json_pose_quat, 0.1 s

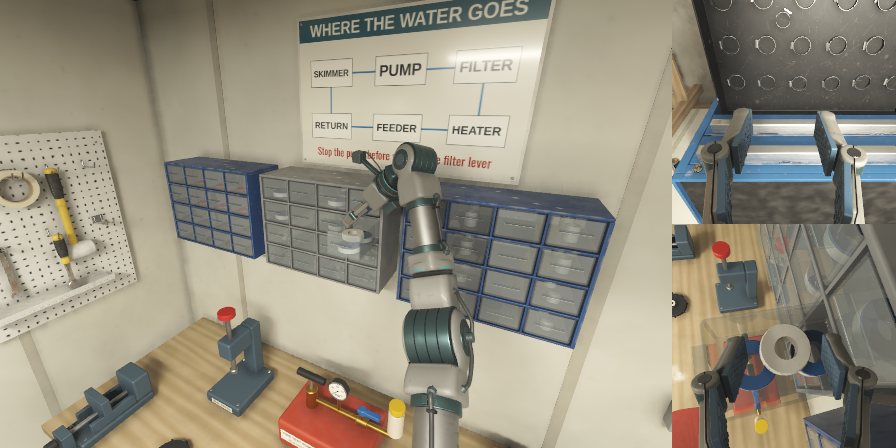R 370 -744 1653, 69 -24 -69, -15 -97 19, 60. L 648 300 1085, 12 1 -99, -1 100 1, 50. Base. Head -59 20. Camera 34 -84 1905, 48 -81 -35, -86 -51 0
{"right": {"position": [0.370, -0.744, 1.653], "rotation": [0.118, 0.917, -0.035, 0.378], "gripper": 0.060}, "left": {"position": [0.648, 0.300, 1.085], "rotation": [0.058, -0.005, 0.998, 0.005], "gripper": 0.050}, "base": [0.000, 0.000, 0.000], "head": [-1.033, 0.352]}

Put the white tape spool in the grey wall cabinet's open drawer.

{"right": {"position": [0.375, -0.711, 1.668], "rotation": [0.124, 0.914, 0.004, 0.386], "gripper": 0.061}, "left": {"position": [0.649, 0.300, 1.085], "rotation": [0.058, -0.005, 0.998, 0.004]}, "head": [-1.032, 0.352]}
